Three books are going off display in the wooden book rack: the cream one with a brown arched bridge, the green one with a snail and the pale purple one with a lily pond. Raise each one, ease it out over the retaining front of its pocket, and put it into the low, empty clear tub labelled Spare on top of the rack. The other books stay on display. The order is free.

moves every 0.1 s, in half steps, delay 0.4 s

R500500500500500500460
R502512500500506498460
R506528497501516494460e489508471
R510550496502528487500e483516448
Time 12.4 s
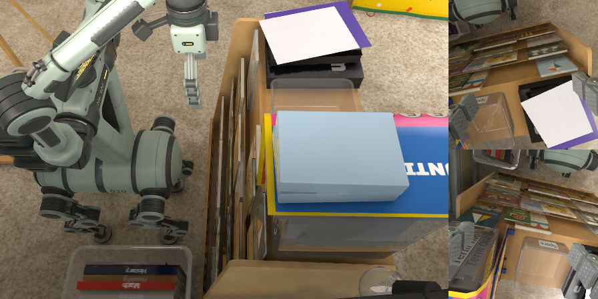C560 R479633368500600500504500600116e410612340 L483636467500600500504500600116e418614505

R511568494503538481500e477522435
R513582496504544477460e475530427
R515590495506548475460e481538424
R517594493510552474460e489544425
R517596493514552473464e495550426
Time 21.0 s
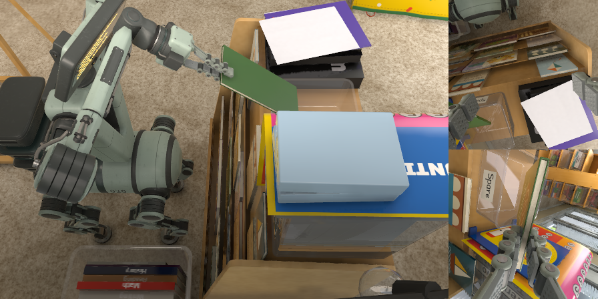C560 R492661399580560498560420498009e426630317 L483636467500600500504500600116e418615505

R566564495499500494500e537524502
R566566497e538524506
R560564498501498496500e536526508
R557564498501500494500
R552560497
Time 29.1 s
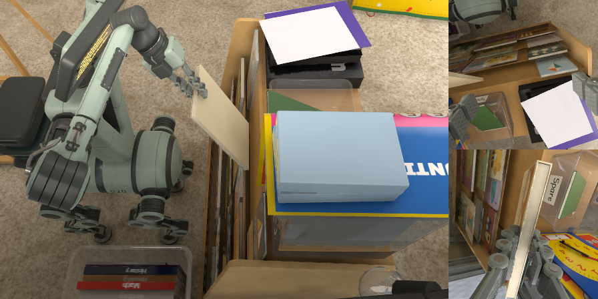C560 R471666395549587497587451497014e421628316 L483635467500600500504500600116e418614505

R484432527499498472500
R513450516501498469500e496492511
R555474503501500471500e526510500
R585496498500500474500
R589520497499500480500
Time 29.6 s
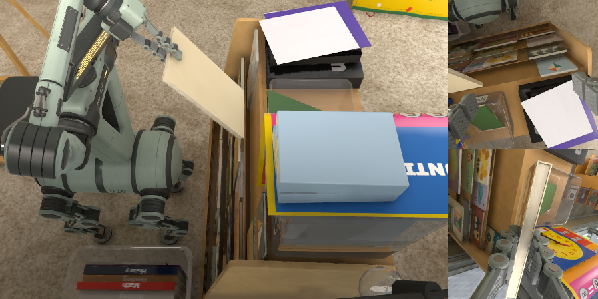C560 R461644405567574497574433498014e415620325 L483635467500600500504500600116e418614505

R577536497500500486500
R554538497500500490500
R532530498
R514514500
hold
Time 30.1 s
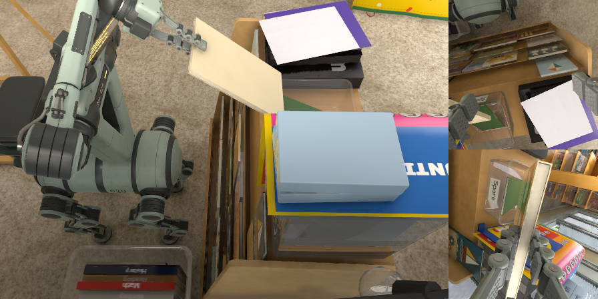C560 R480647405579562498562421498014e424624324 L483636467500600500504500600116e418614505

R498496500
R498496500499500494500
hold
hold
R510516500501500492500
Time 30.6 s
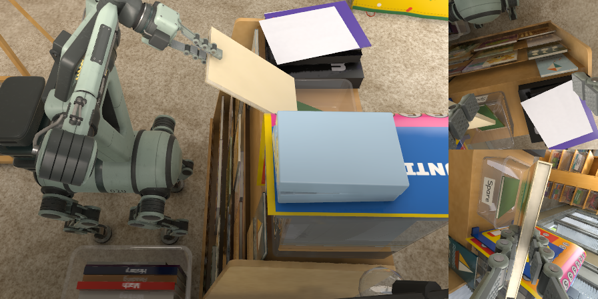C560 R484651405579561497561421498014e426626323 L483636467500600500504500600116e418614505

R526536500500500486500e508508497
R542556497497502484500e516512499
R550566497497502484500e529518501
R555574499500500486500e537522502
R559574498500500488500e539524503
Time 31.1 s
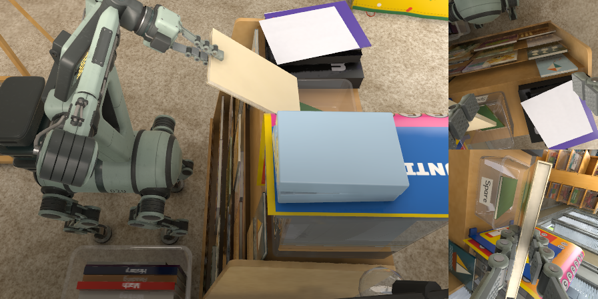C560 R487655405582557497557418498014e427627322 L483636467500600500504500600116e418614505

R556570496500500490500e538524506
R554566497499500492500
R550562497499500492500
R548558498
R538546499499500494500
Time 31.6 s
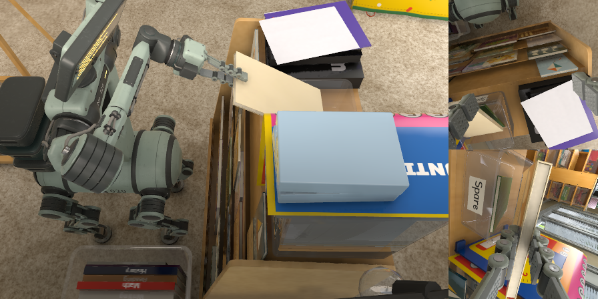C560 R505678404588548497548412499014e437633323 L483636467500600500504500600116e418614505

R528536499499502494500
R520528499
R516524497500500498510e511508504
R508514499
hold
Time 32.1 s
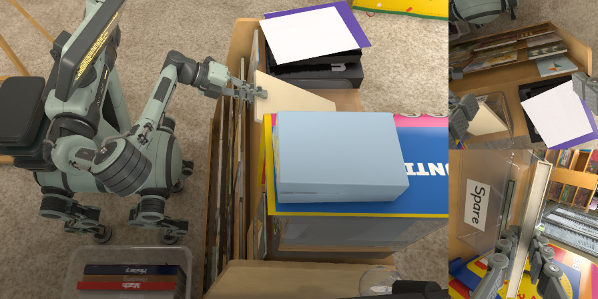C560 R516692404589546496546411499014e447641326 L483636467500600500504500600116e418614505

hold
hold
hold
R500498500500500498500
hold
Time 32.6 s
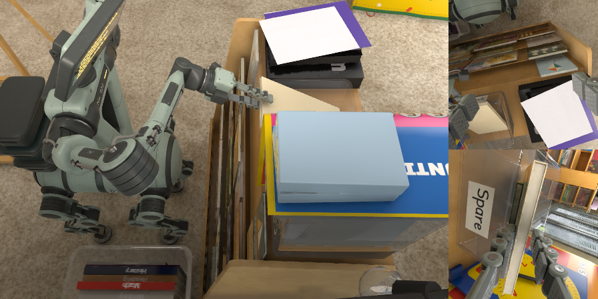C560 R517695404589546496546411499025e448642326 L483636467500600500504500600116e418614506

hold
R480488501
R460476501
R446472503
R438476503500500500510
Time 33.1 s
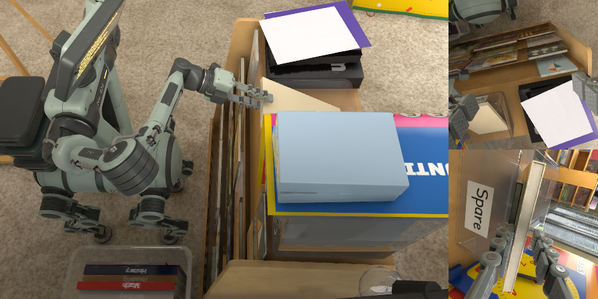C560 R517695404589545496545411499025e448642326 L483636467500600500504500600116e418614506

R427484500e471474499
R424494493501500504500e468476493
R446524467500498514500
R475558439500494524500
R491576426499492531500
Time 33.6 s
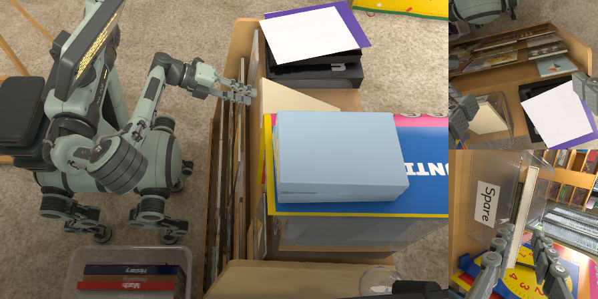C560 R502688405589545497545411499024e442637325 L483636467500600500504500600116e418614505

R492580428500492533500
R491580435500492533500e460566424
R493584438500490533500e460564436
R497590450500488533500e471560452
R501594461498486533500e486552468
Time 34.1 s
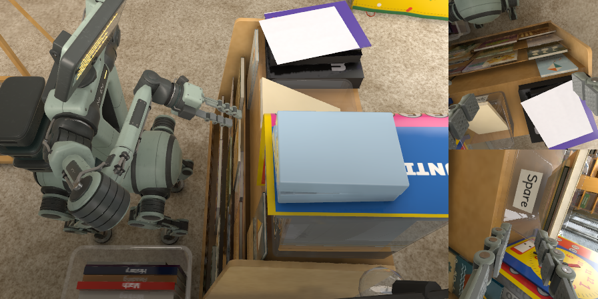C560 R493705388576565502565424503035e434648306 L483636467500600500504500600116e418614506

R509596468495484531500e501542484
R513596471495484529500e511534492
R516596475493484530500e522528500
R519596479493484530500e532524511
R521596482493484528500e539522516
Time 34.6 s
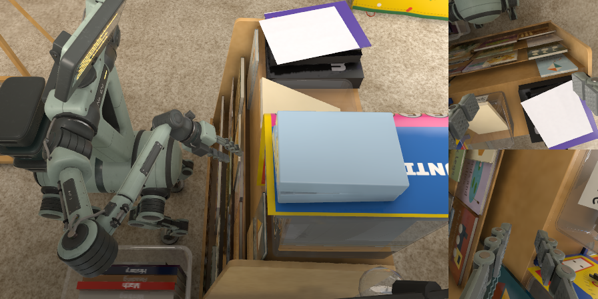C560 R494728377554583509582445513035e428664294 L483635467500600500504500600116e418614505

R522594484492486526500e546522522
R520586486494490523500e550520530
R519580491493492519500
R513568494494496513500
R504558497497498509500
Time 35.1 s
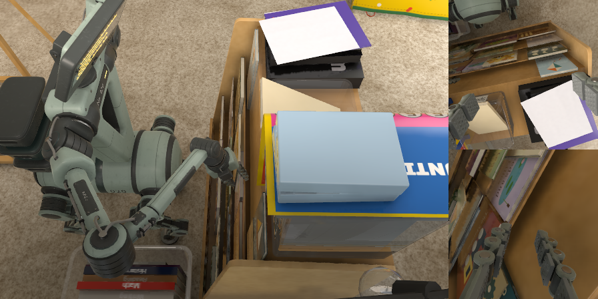C560 R499755371528596509591471529035e438671297 L483635467500600500504500600116e418614505

R500546500499500504500
R498536500498500502500
R500520500
R500506500
hold
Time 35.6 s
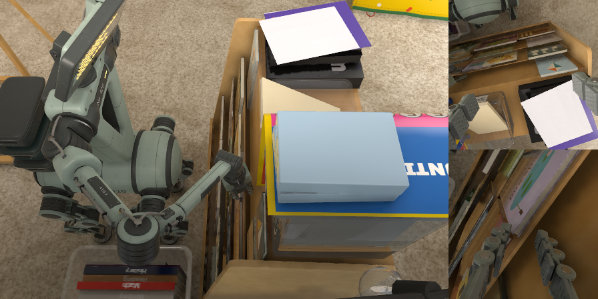C560 R502774369515599506593484533035e447677303 L483636467500600500504500600116e418614505

hold
hold
R506500501
R513498502
R514496508
R513490516
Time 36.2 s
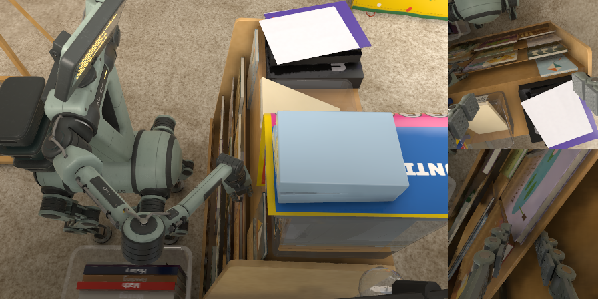C560 R502776369515599505593484534035e448678304 L483635467500600500504500600116e418615505

R513478530
R513470540501502496495
R514470544501512496500
R513474540502522498500
R513480530502530498500
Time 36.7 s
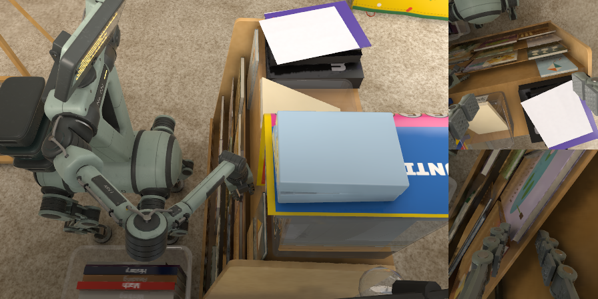C560 R503773374513599505593486533037e451678307 L483635467500600500504500600116e418615505

R511486518501534496466
R508492509501536494500
R509494503501534494500
R516492501503522493500
R521490503
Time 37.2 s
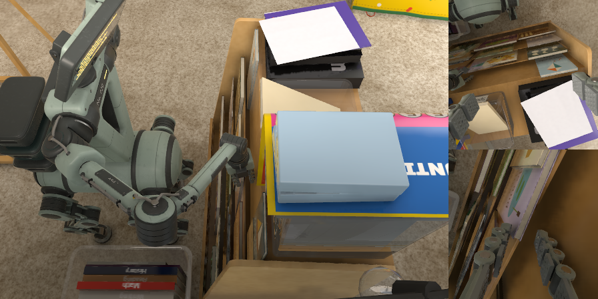C560 R504769381513599501598487513030e456675313 L483635467500600500504500600116e418614505

hold
hold
R492492501502502500500
R466494494503502508500
R463510474502500512500
R482524454502500510500
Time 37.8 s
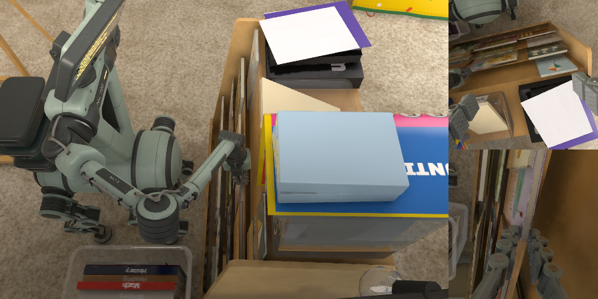C560 R502769380512599498599488497013e456675314 L483635467500600500504500600116e418615505

R495534448501502506500
R499534458499502504508
R498522478e495504493
R499512494e500498500
Re503496504
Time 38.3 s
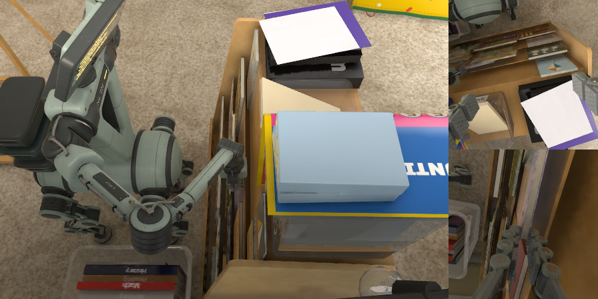C560 R496773372503600501600497496011e451678307 L483635467500600500504500600116e418614505

hold
R500500500
R501500504
R500506526
R501512555
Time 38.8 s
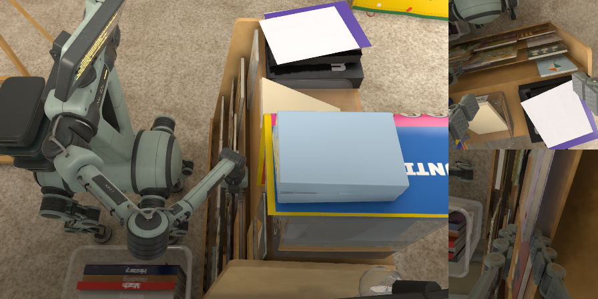C560 R496776369502600500600498496019e451678306 L483635467500600500504500600116e418614505

R503516577
R504516583
R503514564
R502508536e519500527
R499506516502498500500
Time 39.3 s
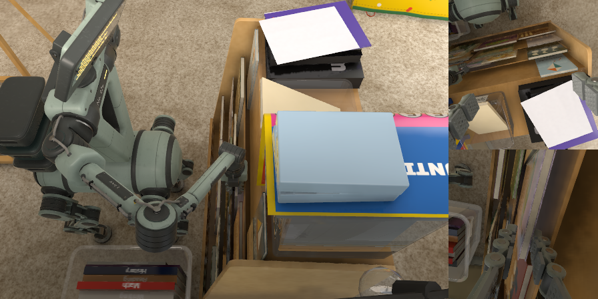C560 R496778380502600499600498496019e457679313 L483635467500600500504500600116e418614505

hold
hold
R502500500500500500481
hold
hold
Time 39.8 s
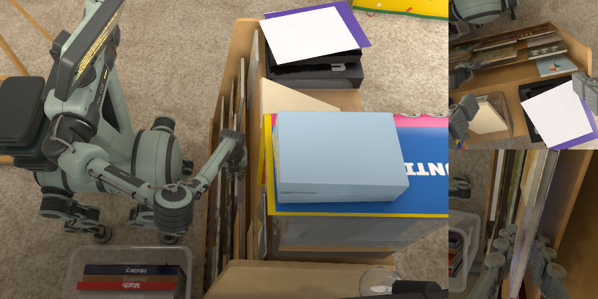C560 R496780389502600500600498496019e463680321 L483636467500600500504500600116e418614506

hold
hold
hold
hold
hold
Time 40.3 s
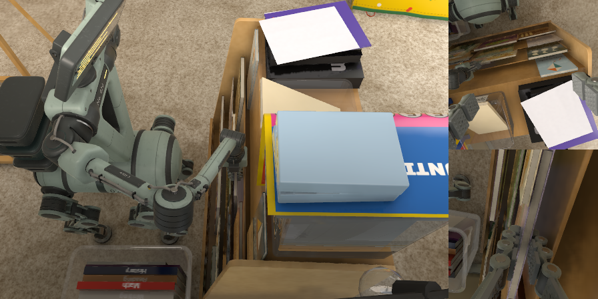C560 R497780389502600500600498496011e463680321 L483635467500600500504500600116e418614506

R504476499
R508452501
R509432503
R506420501501500496500
R502406500501500494500e478450488
R498396500501500492500e474444488
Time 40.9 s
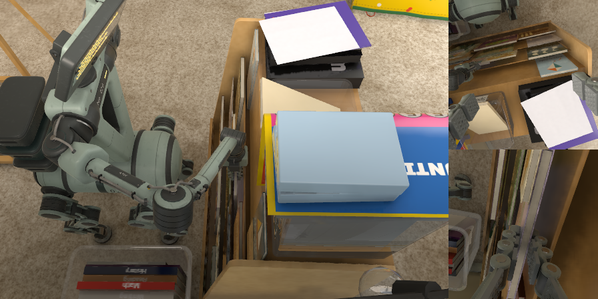C560 R497775389501600500600499496011e462678320 L483636467500600500504500600116e418614506

R496392501499500492500e471446487
R492392501500500490500e469450487
R484394501500500488500e465450484
R476394500499500484500e460452482
R466396502499500480500e454452482
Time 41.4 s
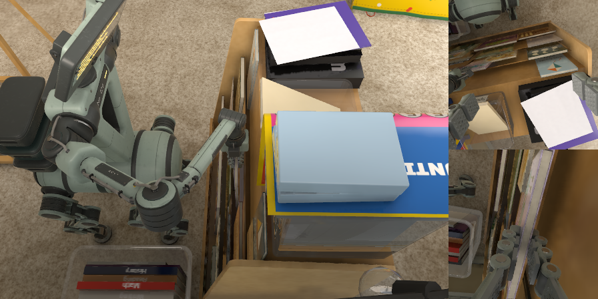C560 R497750389505600500600495496011e456666317 L483636467500600500504500600116e418615505

R462400503500500478500e450452482
R458402503500500476500e450454482
R458402503500500476500e449456486
R458400503498500476500e450458490
R463400506498500476500e453460496
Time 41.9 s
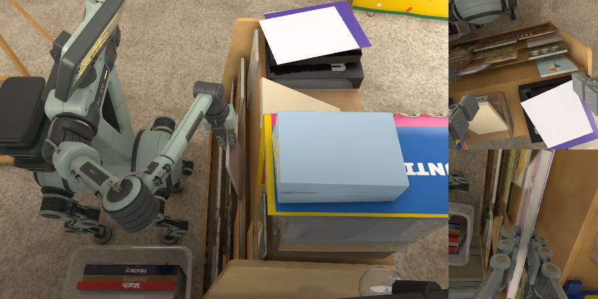C560 R490721390522598499598478496011e444652312 L483636467500600500504500600116e418615505

R467398510500500478500e456460502
R472398515501500480500e461460507
R477398522499500484500e471458519
R481398530500500486500e476456528
R480400536499500484500e475454533
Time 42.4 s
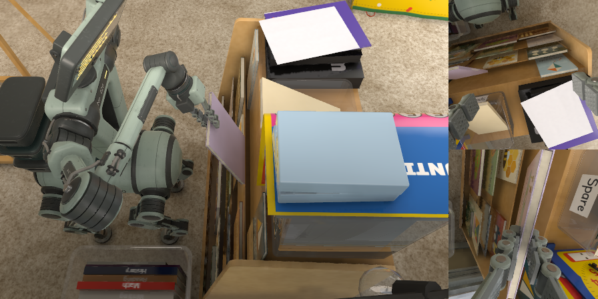C560 R479694391543590498590457497011e431641310 L483636467500600500504500600116e418615505

R474402537501498482500e471456533
R468404538501498480500e469458532
R468406536500500478500e467460534
R488412526500500474500e468468528
R515422516499498470500e491488516
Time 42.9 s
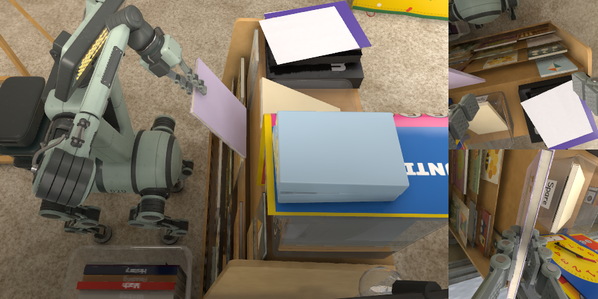C560 R472666399555583498583445497011e423628318 L483636467500600500504500600116e418614505

R556450505501498469500e523508504
R589480499500500474500
R595514496499500480500
R581538496500500486500
R556540496501500492500
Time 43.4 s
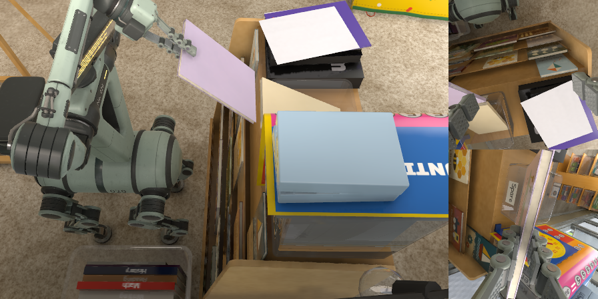C560 R477645405575566498566425498011e420623324 L483635467500600500504500600116e418615505

R534532498
R514516500
R504504499
hold
R498498500501500496500
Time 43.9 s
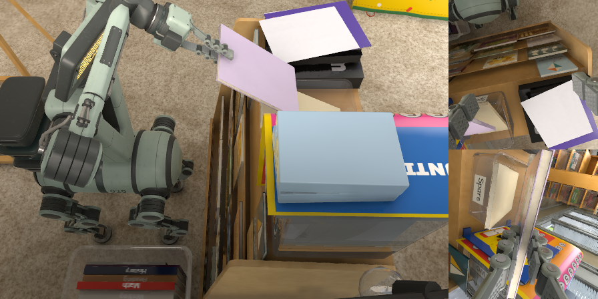C560 R493653404580560498560420498011e429628323 L483636467500600500504500600116e418614505

hold
hold
hold
R500498500499500496500
R510506500
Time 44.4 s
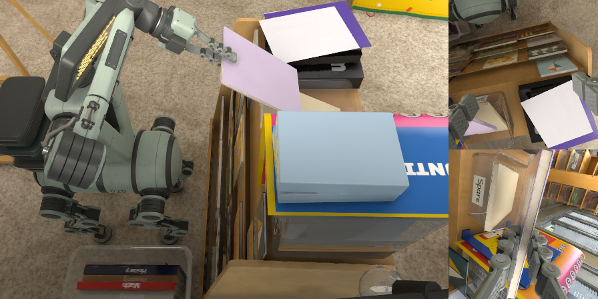C560 R493653404580559498559419498011e429628323 L483636467500600500504500600116e418615505

R526520500
R544536496498502498500e519510503
R558550494e527516503
R566558493499502496500e533522502
R568566492e537528502
R564566495501500496500e535528502
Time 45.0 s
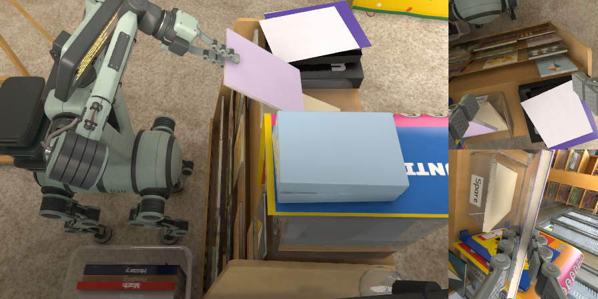C560 R498657404581559497559419498011e432630323 L483636467500600500504500600116e418615505

R560562496501500494500
R554560497
R548560498499500496500
R542552499499500494500
R532542498
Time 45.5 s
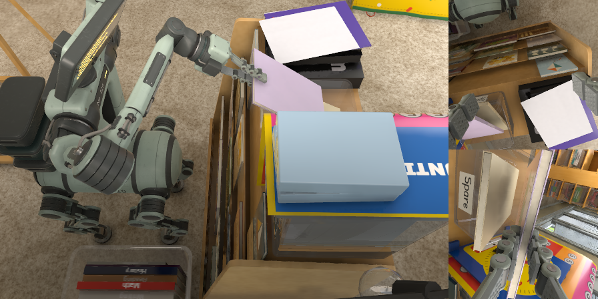C560 R517676403582557496557418498011e442637324 L483636467500600500504500600116e418614505

R522532498
R518524499501500496500
R512520500500500498510
hold
hold
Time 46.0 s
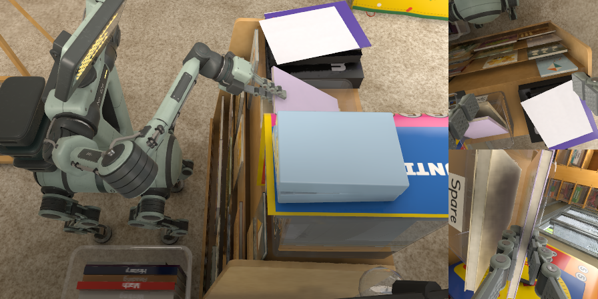C560 R528689402583555496555417498011e449644325 L483636467500600500504500600116e418614505

hold
hold
hold
hold
hold
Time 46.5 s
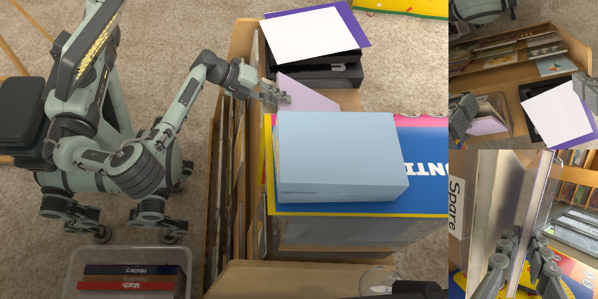C560 R530692402584555496555416498021e450645326 L483635467500600500504500600116e418614505

hold
R484490501e490488500
R466478502e481480497
R456468502e477478494
R452466502500500500540
R444466504500502500540
R436466503500502500540
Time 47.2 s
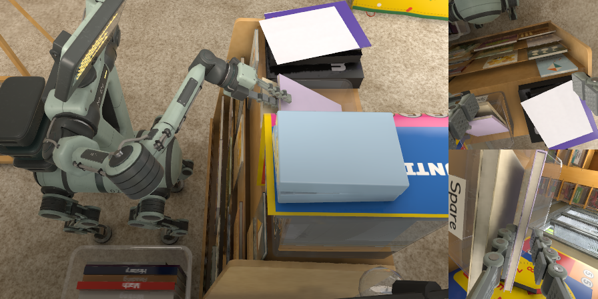C560 R527691402584554496554416498021e448643325 L483636467500600500504500600116e418614505

R430466504500500500540
R430468504500500500540
R444478504498500502540e474476500
R462488503498500502539
R480496501
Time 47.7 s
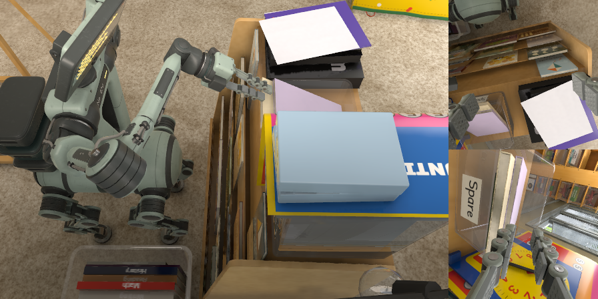C560 R510680403584554496554416498038e441637323 L483636467500600500504500600116e418614505

hold
hold
hold
hold
hold
